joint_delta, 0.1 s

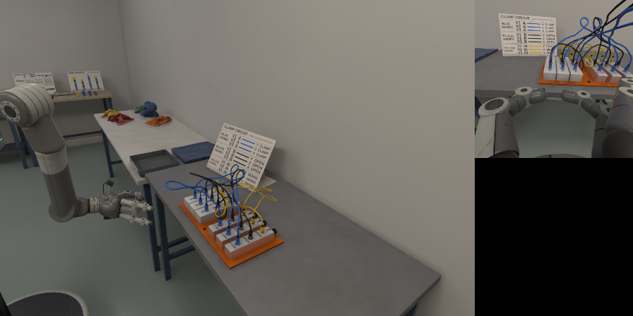R joints 39 77 8 113 -14 -95 105, 637 -136 984, 97 14 -21, 15 -99 1, 25, tips 0 -25 157, 30 122 160, 0 23 160, -30 125 157. Torso joints 998. Base. Camera 587 -1163 1619, 38 83 -41, 91 -41 3

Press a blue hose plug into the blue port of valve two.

R501499500502500499500499t500500500i500504496m500500500r500500500 B501500500
